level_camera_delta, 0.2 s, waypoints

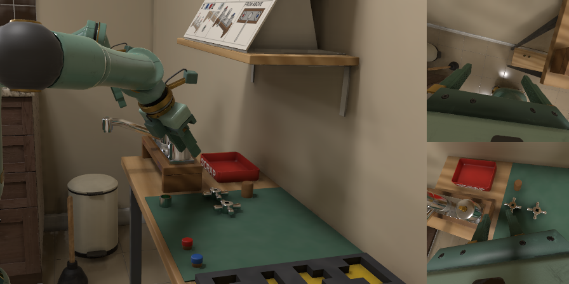R -43 274 983, 44 79 42, 69 1 -73, 35. L -279 265 1475, 33 94 10, 29 0 -96, 110. Base. Camera 385, 1 25 97, 100 -4 0

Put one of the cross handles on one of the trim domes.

R533530493502477497499 L500500500500500500500 B500500500
